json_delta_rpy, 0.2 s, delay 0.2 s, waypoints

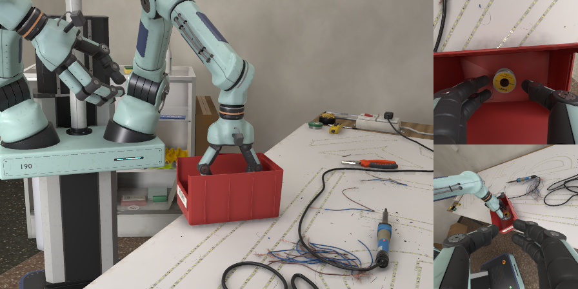R 707 7 342, -8 78 -62, 78 -34 -52, 25, tips 0 -25 177, 15 23 178, -15 23 178. L 641 298 68, 0 0 -100, -7 -100 0, 60, tips 0 42 177, 15 -41 178, -15 -41 178. Camera 1752 -156 520, -90 34 -28, 34 94 3

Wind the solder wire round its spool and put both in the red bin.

{"right": {"position": {"x": -0.2, "y": 0.1, "z": 0.1}, "grip": 0.17, "thumb": {"thumb_x": 0.0, "thumb_y": -0.3, "thumb_z": 0.0}, "index": {"index_x": 0.0, "index_y": -0.2, "index_z": 0.1}, "middle": {"middle_x": 0.0, "middle_y": 0.8, "middle_z": 0.8}}, "left": {"position": {"x": -0.4, "y": -0.1, "z": 44.6}, "rotation": {"roll": 0.0, "pitch": 0.1, "yaw": 0.0}, "thumb": {"thumb_x": 0.0, "thumb_y": 0.4, "thumb_z": 0.0}, "index": {"index_x": 0.0, "index_y": -0.3, "index_z": 0.0}, "middle": {"middle_x": 0.0, "middle_y": -0.3, "middle_z": 0.0}}}
